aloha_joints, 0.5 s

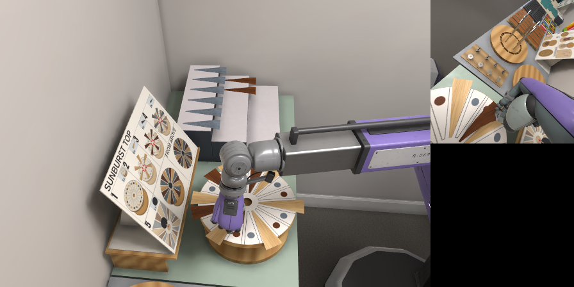R joints -17 94 162 10 -86 -72, 667 198 207, 5 -43 -90, 7 90 -42, 0, tips 14 41 121, 23 53 121, 6 51 123, -8 29 64, -17 31 56. Torso joints 691. Base. Camera 602 826 1109, 12 -71 -69, -99 -13 -4
[-0.288, 1.642, 0.162, 0.172, -1.505, -1.252, 0.00, 0.014, 0.041, 0.121, 0.023, 0.053, 0.121, 0.006, 0.051, 0.123, -0.008, 0.029, 0.064, -0.017, 0.031, 0.056, 0.691, 0.000, 0.000, 0.000]

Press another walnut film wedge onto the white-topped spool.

[-0.312, 1.587, 0.166, 0.166, -1.440, -1.232, 0.00, 0.014, 0.054, 0.116, 0.022, 0.047, 0.119, 0.006, 0.043, 0.119, -0.008, 0.029, 0.062, -0.017, 0.031, 0.057, 0.691, 0.000, 0.000, 0.000]
